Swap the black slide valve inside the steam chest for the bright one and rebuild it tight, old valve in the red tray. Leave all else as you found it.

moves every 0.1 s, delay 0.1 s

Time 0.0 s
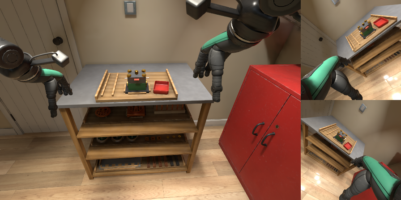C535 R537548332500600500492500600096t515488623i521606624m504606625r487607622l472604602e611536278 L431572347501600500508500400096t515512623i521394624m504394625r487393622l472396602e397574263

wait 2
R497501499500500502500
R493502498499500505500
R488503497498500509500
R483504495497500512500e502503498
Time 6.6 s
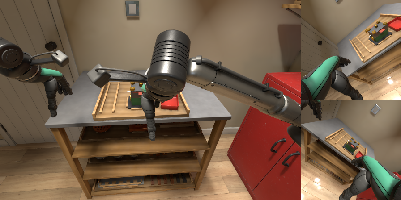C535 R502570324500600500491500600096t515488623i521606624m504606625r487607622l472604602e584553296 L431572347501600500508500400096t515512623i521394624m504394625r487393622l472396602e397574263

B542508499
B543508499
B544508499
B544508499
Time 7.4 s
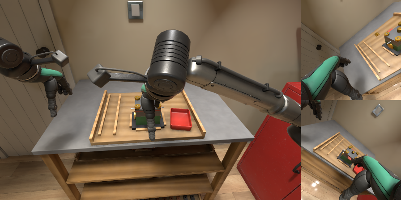C535 R502570324500600500491500600096t515488623i521606624m504606625r487607622l472604602e584553296 L431572347501600500508500400096t515512623i521394624m504394625r487393622l472396602e397574263

B540507499
B539507499
B537507499
B534506499
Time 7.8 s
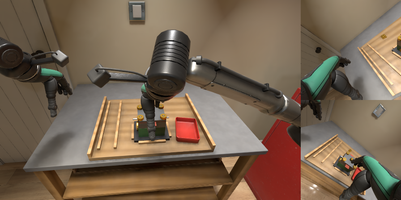C535 R502570324500600500491500600096t515488623i521606624m504606625r487607622l472604602e584553296 L431572347501600500508500400096t515512623i521394624m504394625r487393622l472396602e397574263

B532506499
B530506499
B528505499
B526504500
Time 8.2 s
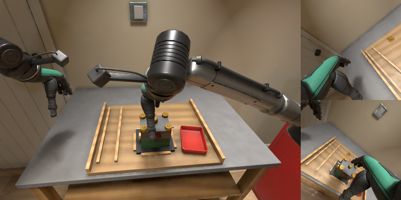C535 R502570324500600500491500600096t515488623i521606624m504606625r487607622l472604602e584553296 L431572347501600500508500400096t515512623i521394624m504394625r487393622l472396602e397574263

B523504500
B520504499
B517503499
B514502500
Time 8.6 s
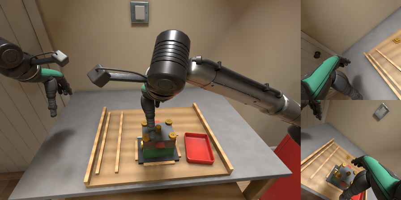C535 R502570324500600500491500600096t515488623i521606624m504606625r487607622l472604602e584553296 L431572347501600500508500400096t515512623i521394624m504394625r487393622l472396602e397574263

B510502500
B507501500
hold
hold
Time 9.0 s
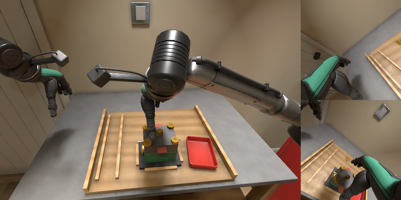C535 R502570324500600500491500600096t515488623i521606624m504606625r487607622l472604602e584553296 L431572347501600500508500400096t515512623i521394624m504394625r487393622l472396602e397574263

hold
hold
hold
hold
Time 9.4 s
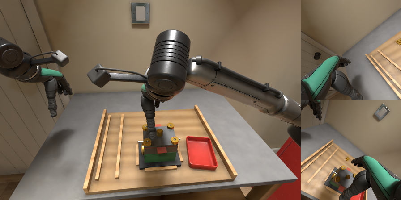C535 R502570324500600500491500600096t515488623i521606624m504606625r487607622l472604602e584553296 L431572347501600500508500400096t515512623i521394624m504394625r487393622l472396602e397574263

Rm500499500
Ri498500500m500485500r500492501l500499501
Ri496500500m500453485r500462496l502480507
Ri495500500m501445465r502437471l505448498
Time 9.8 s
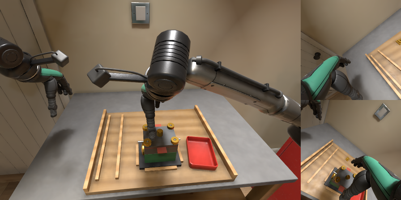C535 R502570324500600500491500600096t515488623i520606624m504596625r487601622l472603603e584553296 L431572347501600500508500400096t515512623i521394624m504394625r487393622l472396602e397574263

Rm502459453r502447450l507438471
Ri498500500m502483465r502475452l505460452
Rr501496474l502487464
Rl500500483
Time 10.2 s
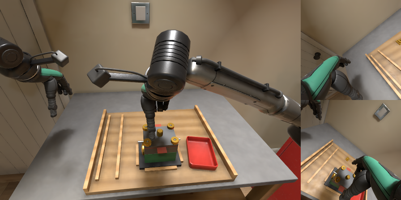C535 R502570324500600500491500600071t515488623i516605624m506544576r490540569l479538565e584553296 L431572347501600500508500400096t515512623i521394624m504394625r487393622l472396602e397574263

Rr500500498
R500500500t500505501i500495501r500500498l500501497
R500502500t500511502i500489502e502496500
R500503500t500512501i500488501e505493499
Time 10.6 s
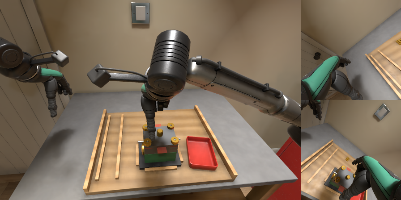C535 R502571324500600500491500600063t515493624i515599625m506543575r490540566l478539560e585552296 L431572347501600500508500400096t515512623i521394624m504394625r487393622l472396602e397574263

R500503500t500513500i500487500e504493499
R500504499t500510500i500489500e502496499
R499505499t500511500i500488500e501500500
R499505500t500512500i500488500
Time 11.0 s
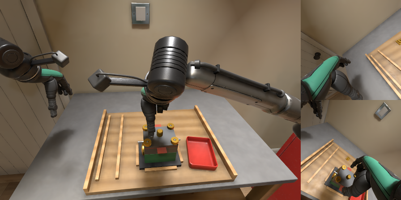C535 R502573324500600500491500600040t515508625i515584626m506543575r490540566l478539560e586551296 L431572347501600500508500400096t515512623i521394624m504394625r487393622l472396602e397574263

R499505500t500511500i500488500
R500506500t500510500i500488500
R500506500t500509500i500495500
R500507500t500501500
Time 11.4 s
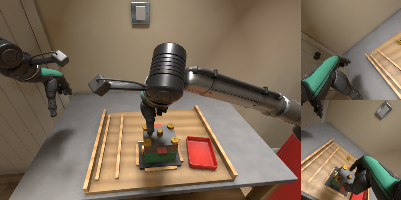C535 R502575324500600500491500600020t515521625i516570626m506543575r490540566l478539560e586552295 L431572347501600500508500400096t515512623i521394624m504394625r487393622l472396602e397574263

R499507499t501511498i501486497m500500498r500501499l501500499
R499508499t500502500i500498500m500500499r500501500l501500500
R499507500t500507499i500495499
R499507500t499499500i499505501m500500501r500500501
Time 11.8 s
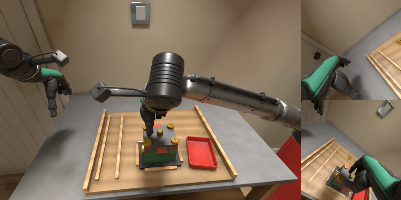C535 R502578324500600500491500600012t516526624i516565625m506543574r490541566l479539560e586553295 L431572347501600500508500400096t515512623i521394624m504394625r487393622l472396602e397574263

R499507500
R499506499
R500505499
R500505500
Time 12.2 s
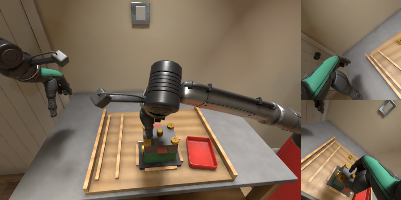C535 R501581324500600500491500600014t515526624i515567625m506543574r490540566l479539560e586554295 L431572347501600500508500400096t515512623i521394624m504394625r487393622l472396602e397574263

R500505500
R499505500
R499504499
R499504499
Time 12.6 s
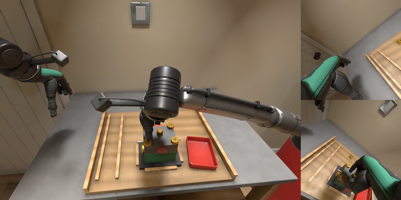C535 R501583324500600500491500600014t515526624i515567625m506543574r490540566l479539560e586556295 L431572347501600500508500400096t515512623i521394624m504394625r487393622l472396602e397574263

R500503500
R500503500
R500502500
hold
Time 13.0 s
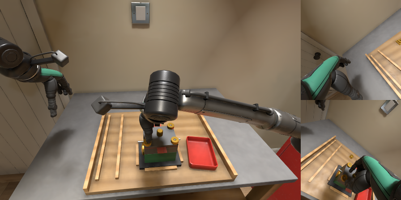C535 R501584324500600500491500600014t515526624i515567625m506543574r490540566l479539560e586556294 L431572347501600500508500400096t515512623i521394624m504394625r487393622l472396602e397574263

R500500500
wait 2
R500506499
R500512499
R500514499
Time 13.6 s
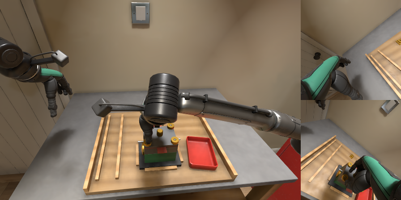C535 R501587324500600500491500600014t515526624i515567625m506543574r490540566l479539560e587557294 L431572347501600500508500400096t515512623i521394624m504394625r487393622l472396602e397574263

R500513499
R500511499
R500508499
R501504497
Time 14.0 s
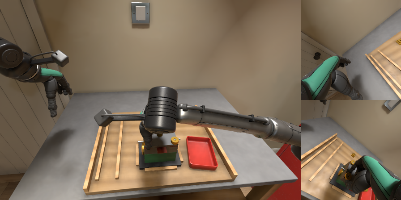C535 R501591324500600500491500600014t515526624i515567625m506543574r490540566l479539560e587559293 L431572347501600500508500400096t515512623i521394624m504394625r487393622l472396602e397574263

R499501493e501498500
R493499486e494498503
R486499484e486500506
R485500504e486500507
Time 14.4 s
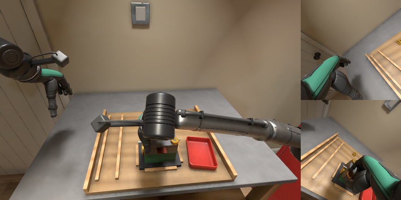C535 R499592320500600500491500600018t515526624i514574626m506543574r490540566l479539560e586559293 L431572347501600500508500400096t515512623i521394624m504394625r487393622l472396602e397574263

R491500526i501492499e491498505
R505499522e505498499
R518499506i500499500e517499492
R523500505e522499490
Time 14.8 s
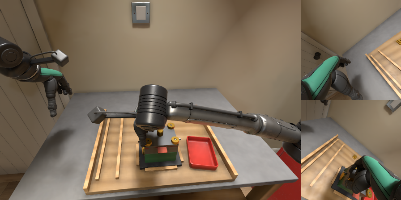C535 R499592326500600500491500600015t519525624i515567625m506543574r490540566l479539560e586559294 L431572347501600500508500400096t515512623i521394624m504394625r487393622l472396602e397574263

R523500511t496501500
R518500495t495506500
R509500475t497509499
R494500478t499504500
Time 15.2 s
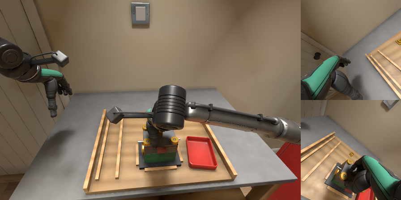C535 R505592323500600500491500600014t514526625i515568625m506543574r490540566l479539560e592559291 L431572347501600500508500400096t515512623i521394624m504394625r487393622l472396602e397574263

R482499494t501500500
R477499495t501499500
R478500488
R483500504e485497507
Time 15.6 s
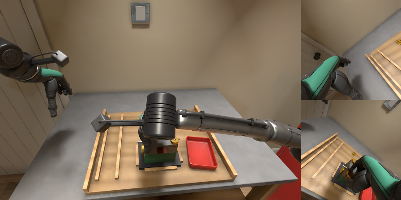C535 R498592319500600500491500600017t515526624i514574626m506543574r490540566l479539560e584560294 L431572347501600500508500400096t515512623i521394624m504394625r487393622l472396602e397574263

R491500525i501492499e492495505
R506499522i500497499e506496499
R518500506i500499500
R523499506i500501500
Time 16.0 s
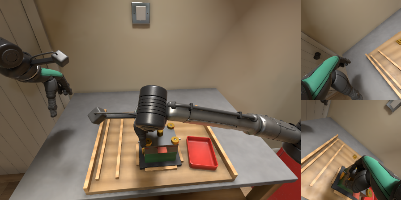C535 R498592326500600500491500600014t517525624i515567625m506543574r490540566l479539560e583559295 L431572347501600500508500400096t515512623i521394624m504394625r487393622l472396602e397574263

R523500511
R518500495t494506499
R510500475t496510499
R495500478t499504499
